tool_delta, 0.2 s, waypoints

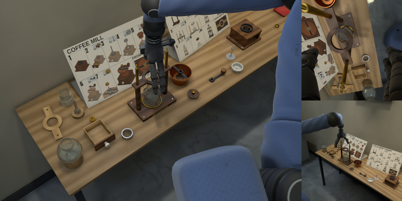R 6 1000 881, -2 100 2, 28 3 -96, 152, tips 0 -91 177, 15 90 178, -15 91 178. Base. Camera 2059, 0 81 59, 100 0 0

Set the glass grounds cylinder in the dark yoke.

R496500500500500500496t500508500i500492500m500492500 B500500500
